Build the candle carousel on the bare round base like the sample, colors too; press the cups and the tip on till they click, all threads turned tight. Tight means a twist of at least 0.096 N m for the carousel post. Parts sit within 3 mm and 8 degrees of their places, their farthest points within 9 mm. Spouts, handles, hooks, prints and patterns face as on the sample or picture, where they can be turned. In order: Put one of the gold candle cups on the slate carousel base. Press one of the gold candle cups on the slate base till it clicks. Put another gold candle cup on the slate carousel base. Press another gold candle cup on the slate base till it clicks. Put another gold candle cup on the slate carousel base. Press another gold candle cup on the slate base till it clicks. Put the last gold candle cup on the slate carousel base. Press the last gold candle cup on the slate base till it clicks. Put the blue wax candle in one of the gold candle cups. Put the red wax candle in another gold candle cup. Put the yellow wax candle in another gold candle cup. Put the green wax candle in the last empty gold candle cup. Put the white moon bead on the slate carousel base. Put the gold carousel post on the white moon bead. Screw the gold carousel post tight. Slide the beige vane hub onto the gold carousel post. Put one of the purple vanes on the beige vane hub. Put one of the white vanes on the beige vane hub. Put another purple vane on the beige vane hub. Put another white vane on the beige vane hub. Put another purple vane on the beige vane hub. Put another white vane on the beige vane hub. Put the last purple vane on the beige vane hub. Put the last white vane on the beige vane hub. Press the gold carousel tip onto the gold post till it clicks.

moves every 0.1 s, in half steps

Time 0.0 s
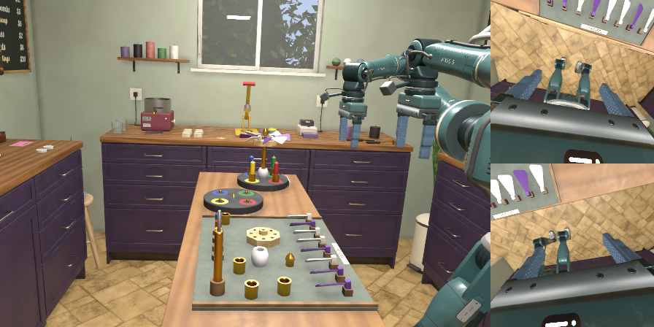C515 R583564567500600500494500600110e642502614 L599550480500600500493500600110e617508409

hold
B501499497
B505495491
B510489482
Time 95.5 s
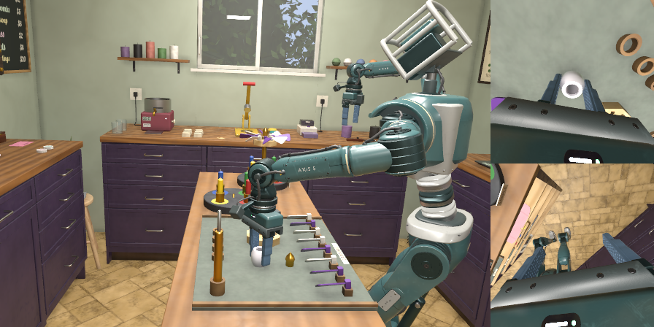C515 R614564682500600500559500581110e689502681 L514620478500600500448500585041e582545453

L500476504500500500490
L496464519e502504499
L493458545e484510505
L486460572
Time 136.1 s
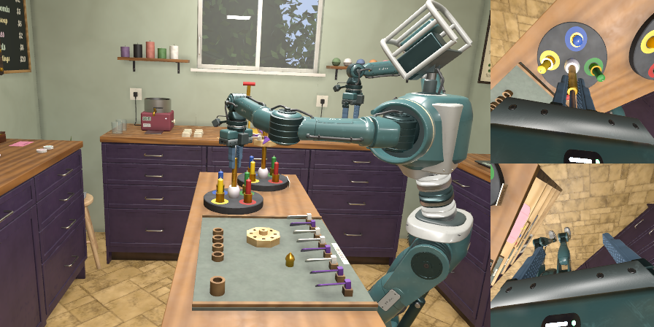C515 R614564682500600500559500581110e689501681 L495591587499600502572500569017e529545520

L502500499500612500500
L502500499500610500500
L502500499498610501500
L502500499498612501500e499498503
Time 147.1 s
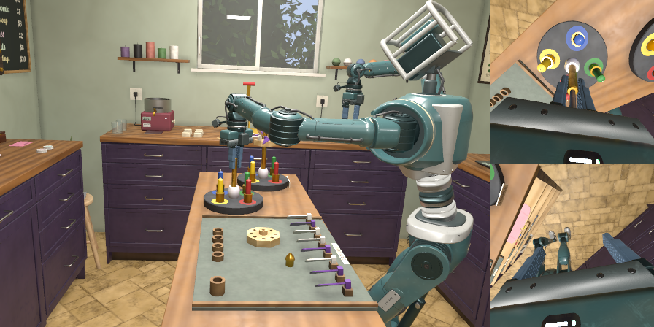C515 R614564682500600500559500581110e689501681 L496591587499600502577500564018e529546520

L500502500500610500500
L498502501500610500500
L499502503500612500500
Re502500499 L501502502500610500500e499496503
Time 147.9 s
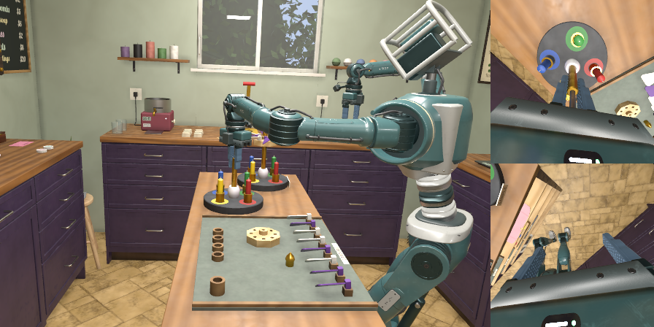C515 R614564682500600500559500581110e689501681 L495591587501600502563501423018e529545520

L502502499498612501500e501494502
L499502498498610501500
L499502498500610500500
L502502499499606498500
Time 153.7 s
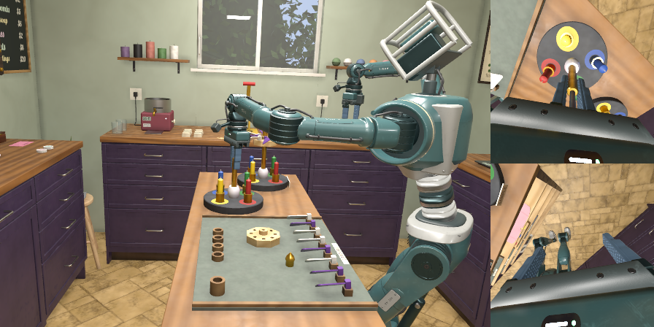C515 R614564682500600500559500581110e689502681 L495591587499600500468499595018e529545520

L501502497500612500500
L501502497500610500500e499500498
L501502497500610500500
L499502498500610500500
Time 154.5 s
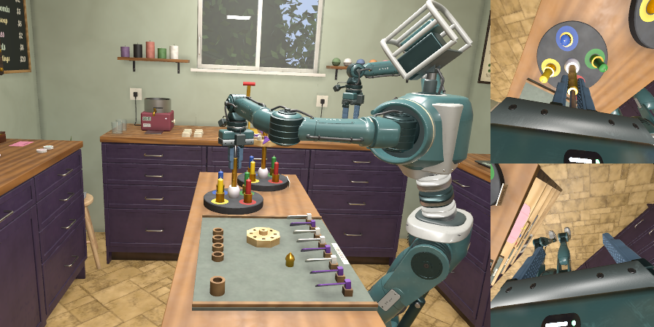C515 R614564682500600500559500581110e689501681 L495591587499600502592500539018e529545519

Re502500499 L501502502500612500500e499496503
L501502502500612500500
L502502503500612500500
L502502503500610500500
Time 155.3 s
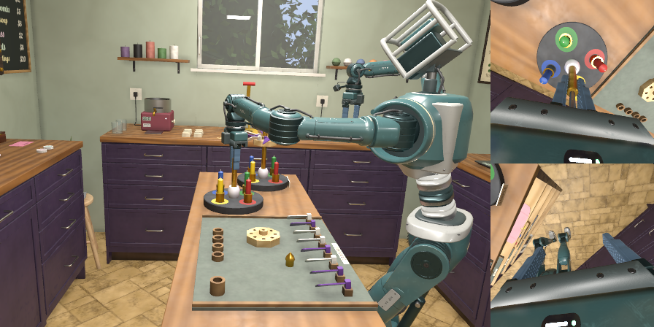C515 R614563682500600500559500581110e689501681 L495591587501600501538501407018e529545521

L502502499500612500500
L500502500500608500500
Re499500498 L500502500500592500500e500496500
L500502500500572500500
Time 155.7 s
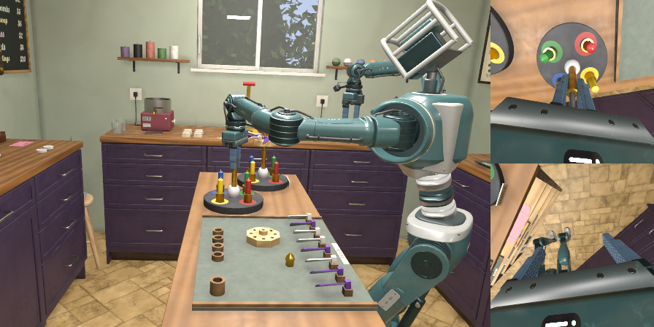C515 R614564682500600500559500581110e689501681 L495591587501600500462501407018e529545521

L500502500500544500500
hold
hold
hold
hold
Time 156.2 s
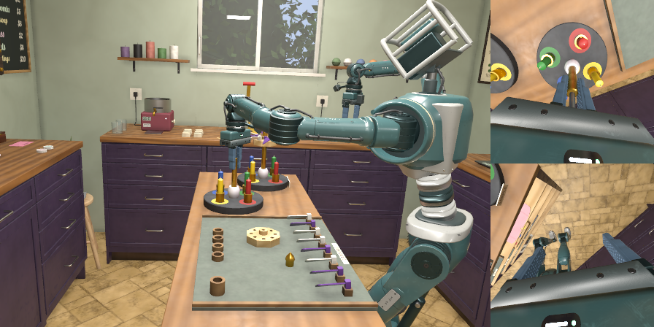C515 R614564682500600500559500581110e689501681 L495591587501600500440501420017e529545521

L500502500500500500512
hold
hold
hold
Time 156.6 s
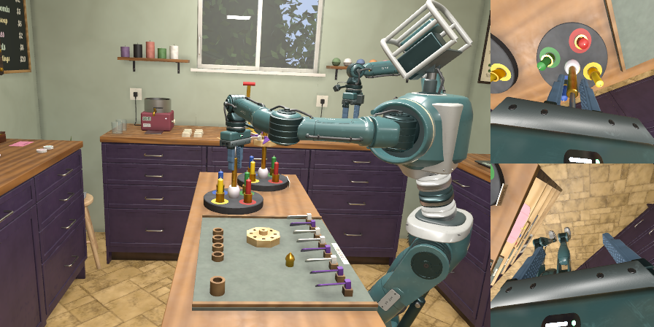C515 R614564682500600500559500581110e689501681 L495592587501600500440501420029e529545521

L500498500
hold
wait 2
L500500500500474500496
L500500500500444500500
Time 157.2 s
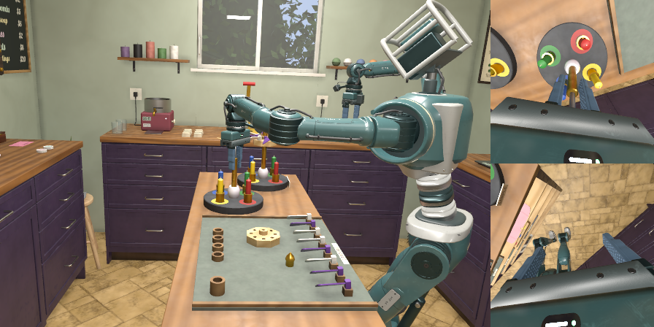C515 R614564682500600500559500581110e689501681 L495591587501600500445501416027e529545521

L499500498500418500500
L499500498500402500500e500496500
L500500500500394500500
L500500500500392500500
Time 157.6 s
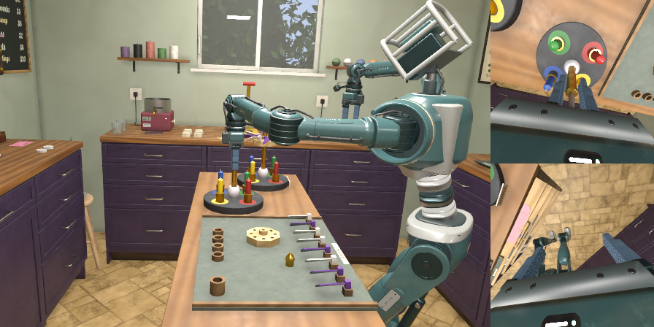C515 R614564682500600500559500581110e689501681 L495591587501600501519501402025e529545521

L500500500500390500500
L499500498500390500500e501494497
L500500500500392500500
L500500500500392500500
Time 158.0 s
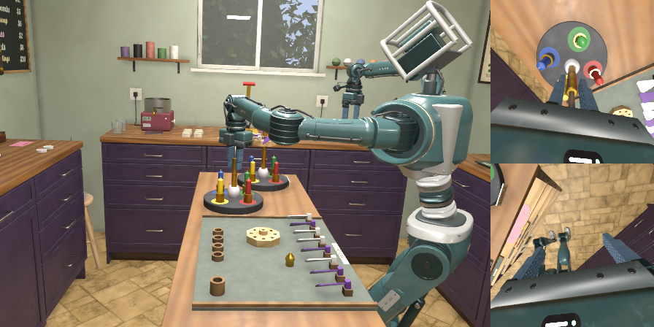C515 R614564682500600500559500581110e689501681 L495591587500600502583501445025e529545520

L502500499500392500500
L500500500500392500500
L500500500500392500500e500494500
L500500500500390500500
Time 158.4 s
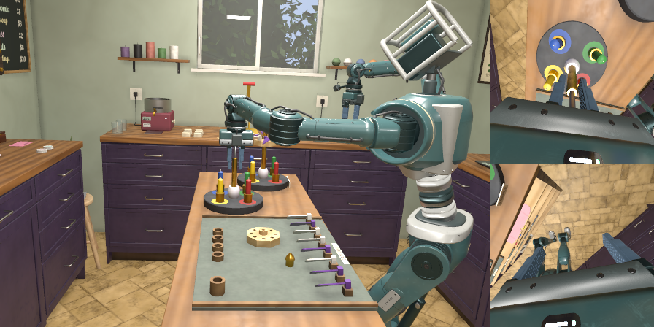C515 R614563682500600500559500581110e689501681 L495591587500600502599500511025e529545520

L502500499500390500500
L502500499500392500500
L500500500500392500500
L501500502500392500500e499496506
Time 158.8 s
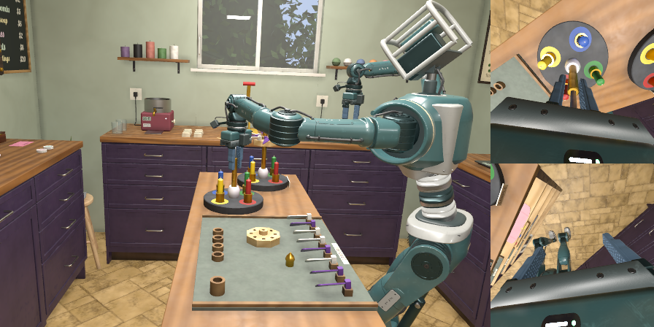C515 R614564682500600500559500581110e689501681 L495591587499600501554500584025e529546520

L501500502500390500500
L501500502500390500500
L500502500500392500500
Re499500498 L500500500500392500500e500496500
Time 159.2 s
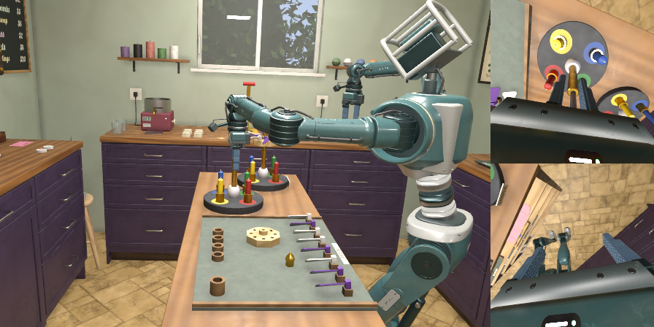C515 R614564682500600500559500581110e689501681 L496592587499600500478500597025e529546520

L500500500500392500500
L500498500501392502500
L498500501501392502500
L500500500500394500500e499496506
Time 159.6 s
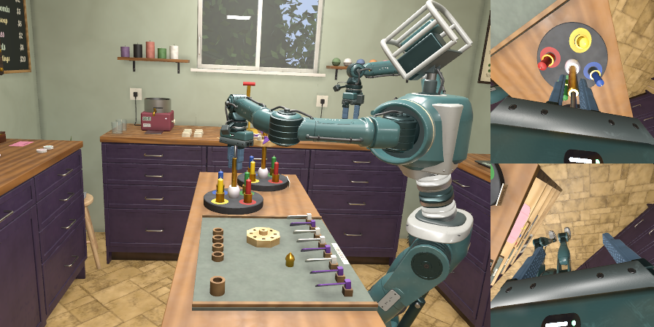C515 R614564682500600500559500581110e689501681 L495591587499600500415499553025e529546520

Re500506504 L500500500500408500500
L500500500500434500485
L500502500500486500500
L501500502500538500500
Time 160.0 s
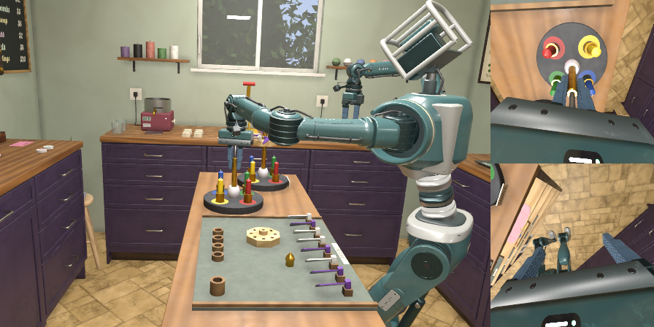C515 R614564682500600500559500581110e689502681 L495591587499600500403500524018e529545521

L503500501500578500500
L503500501500600500500e501496497
L504500500500610500500
L503500498500612500500
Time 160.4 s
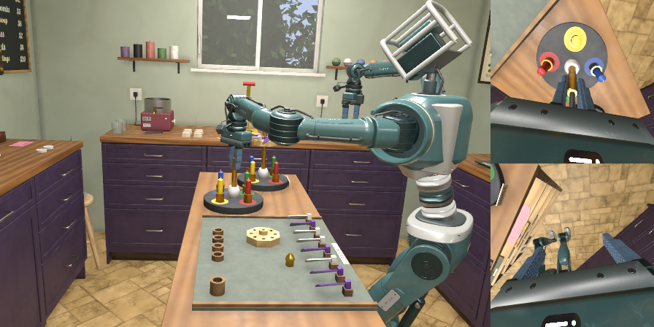C515 R614564682500600500559500581110e689502681 L495591587499600500441499581018e529545521

L503500498500614500500
L504500500500612500500e501496494
L503500498500612500500
L502500496500612500500
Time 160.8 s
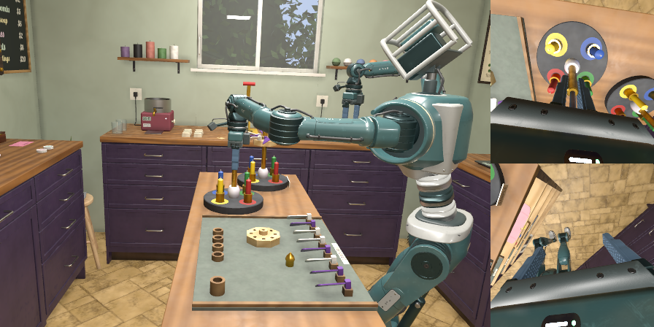C515 R614564682500600500559500581110e689502681 L496591587499600501517499598018e529545520

L501500497499612498500
L499500498500610500500
L499500498500610500500e500496500
L500502500500610500500
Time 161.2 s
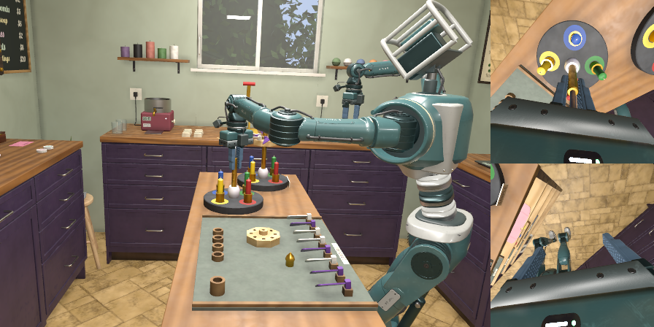C515 R614563682500600500559500581110e689502681 L496591586500600501582500557018e529546519

L498502501500612500500
L498502501500612500500
L501502502500610500500e501496502
L501502502500610500500
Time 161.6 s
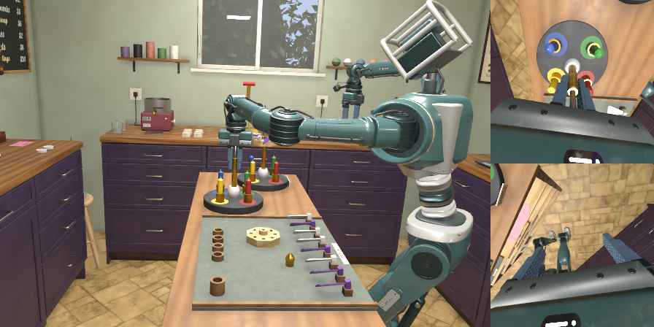C515 R614564682500600500559500581110e689502681 L495591586500600502600500491018e529545519

L501502502500612500500
L503502501500610500500
L504502502500612500500
L503502501498610501500e501496502
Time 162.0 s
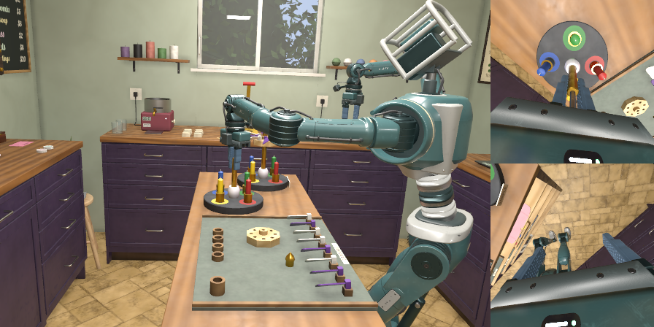C515 R614564682500600500559500581110e689502681 L495592587501600501555501416018e529546520

L503502501500610500500
L503502501500610500500
L504502500500612500500
L502502499500608500500
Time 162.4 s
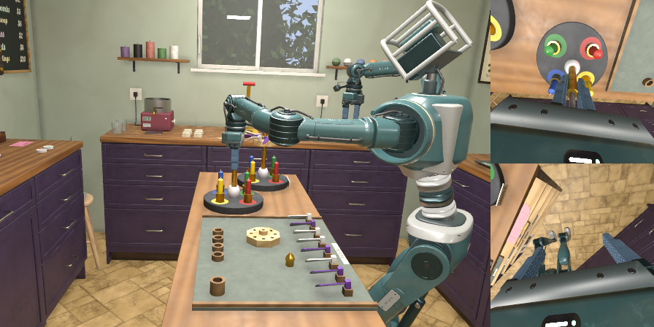C515 R614564682500600500559500581110e689502681 L495592587501600501479501402018e529546521

L502502499500594500500e500496500
L500500500500572500500
L500500500500542500500
hold
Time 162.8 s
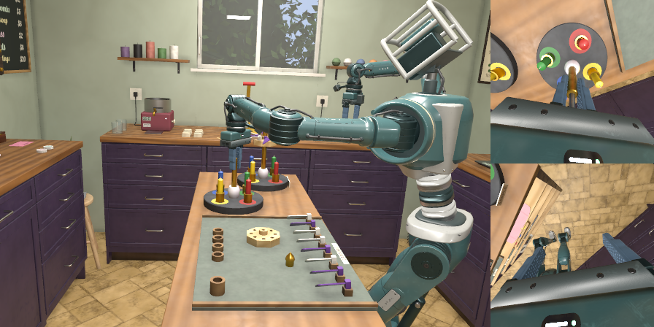C515 R614564682500600500559500581110e689502681 L496592587501600500441501419018e529545521

hold
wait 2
L498500501500502500512
hold
L498500501500500500500
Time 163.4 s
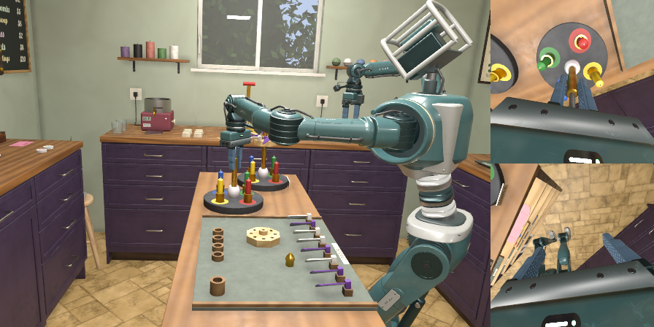C515 R614564682500600500559500581110e689502681 L495592587501600500440501420022e529545521

hold
hold
hold
L500502500500484500496
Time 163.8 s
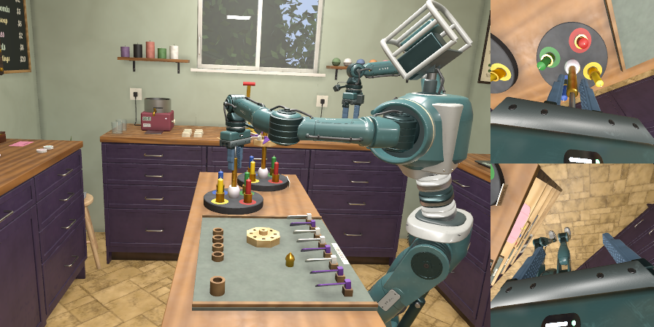C515 R614564682500600500559500581110e689502681 L495592587501600500441501419028e529545521

L500500500500466500500
L500500500500452500500
L499500498500444500500
L501500497500446500500
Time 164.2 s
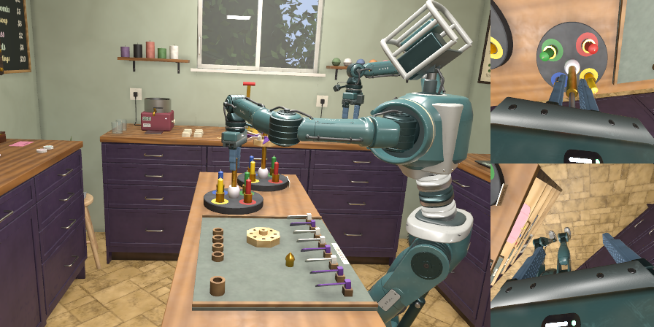C515 R614564682500600500559500581110e689502681 L495592587501600501473501404025e529546521

L502500499500458500500e500494500
L500500500500476500500
hold
hold
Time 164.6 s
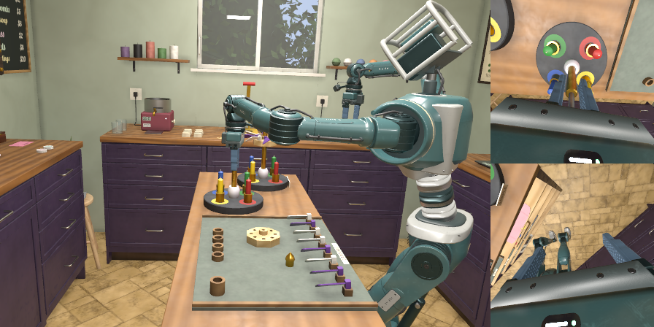C515 R614564682500600500559500581110e689502681 L495592587501600501488501401025e529545521

L500500500500500500475
hold
hold
hold
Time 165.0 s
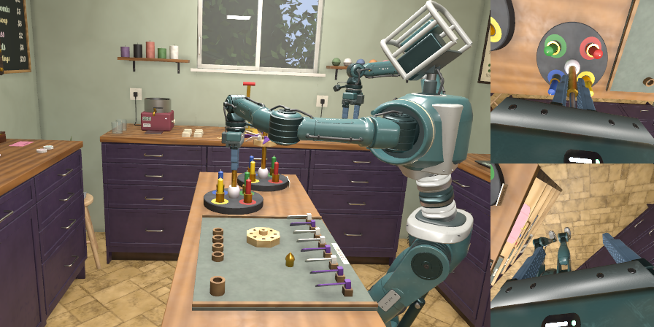C515 R614564682500600500559500581110e689502681 L495592587501600501488501401017e529545521

L499500498500502500500
L499500498500508500500
L499500498500518500500
L502500499500528500500
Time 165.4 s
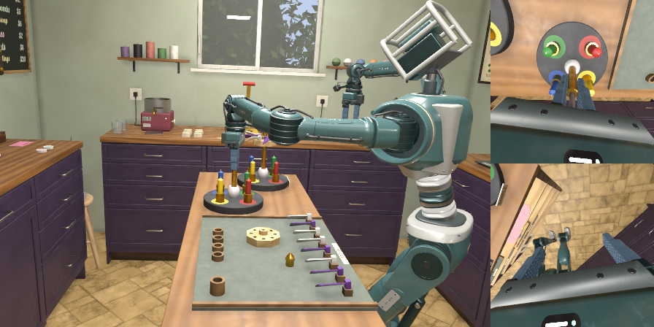C515 R614564682500600500559500581110e689502681 L495592587501600501481501402017e529545521

L502500499500534500500
L502500499500536500500
L501500497500536500500
L500500500500538500500
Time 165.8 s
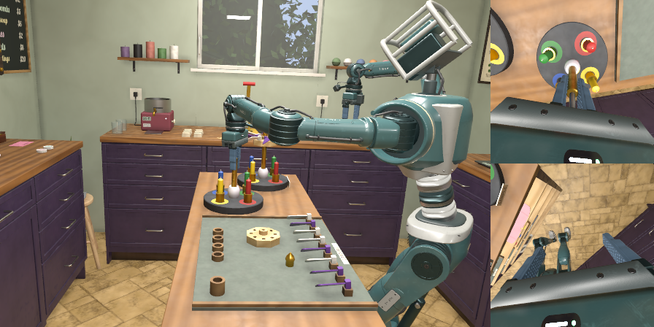C515 R614564682500600500559500581110e689502681 L495592587501600500458501409018e529546521

L500500500500538500500
L499500498500532500500
L500500500500524500500
L500500500500514500500
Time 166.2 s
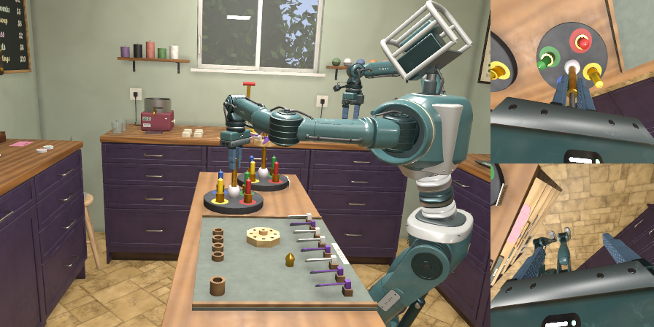C515 R614564682500600500559500581110e689502681 L495592587501600500441501419017e529546521

hold
hold
L500500500500502500512
hold
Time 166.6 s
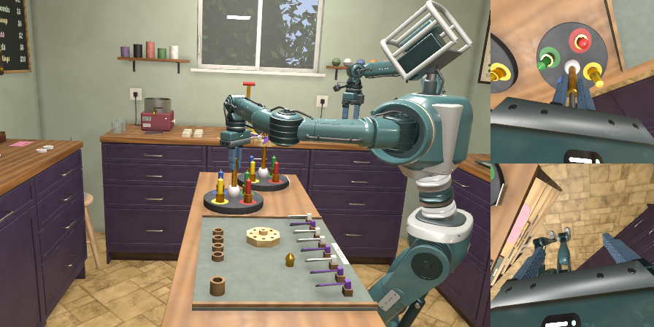C515 R614564682500600500559500581110e689502681 L495592587501600500440501420018e529546521

hold
hold
hold
hold
L500484500
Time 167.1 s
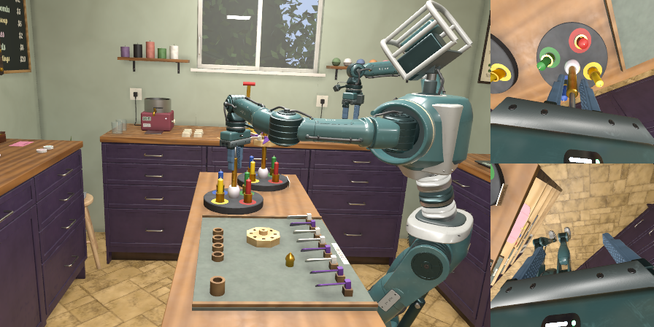C515 R614564682500600500559500581110e689502681 L495592587501600500440501420029e529546521

L500466500
L500442500e500468507
L500424500
L499412503
